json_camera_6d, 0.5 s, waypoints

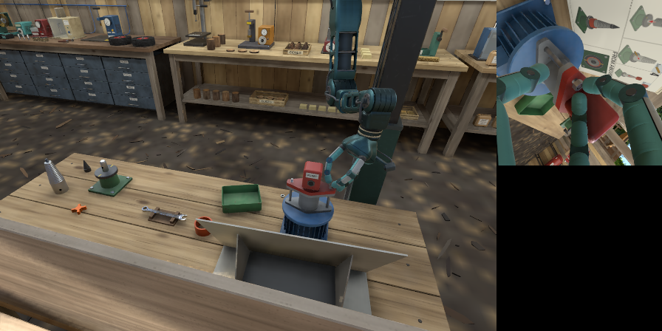R 243 46 781, -59 80 11, -63 -37 -69, 32, tips 0 -46 152, 12 7 152, -11 6 152. Base. Camera 692, -1 -83 -56
{"arm": {"position": [0.243, 0.046, 0.781], "rotation": [0.509, 0.478, -0.716, -0.626, -0.365, -0.689], "gripper": 0.032, "thumb": [0.000, -0.046, 0.152], "index": [0.012, 0.007, 0.152], "middle": [-0.011, 0.006, 0.152]}, "base": [0.000, 0.000, 0.000]}

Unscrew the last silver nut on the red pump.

{"arm": {"position": [0.244, 0.050, 0.772], "rotation": [-0.473, 0.497, -0.727, -0.642, -0.760, -0.102], "gripper": 0.033, "thumb": [0.000, -0.046, 0.152], "index": [0.012, 0.007, 0.153], "middle": [-0.013, 0.007, 0.152]}, "base": [0.000, 0.000, 0.000]}
